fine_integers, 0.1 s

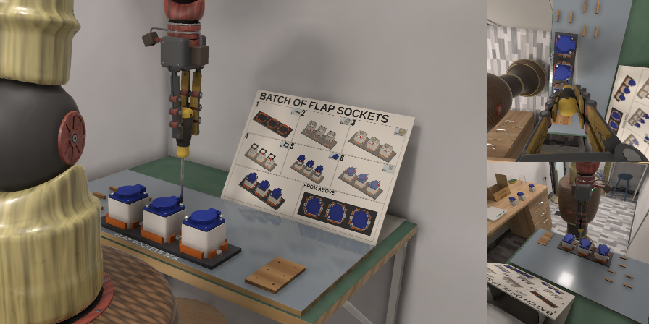R 556 224 256, 0 0 -100, 99 15 0, 31. Camera -309 -507 559, 79 53 -31, 57 -82 5
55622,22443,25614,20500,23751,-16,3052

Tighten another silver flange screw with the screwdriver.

55755,22516,25635,13903,28132,-25,2159
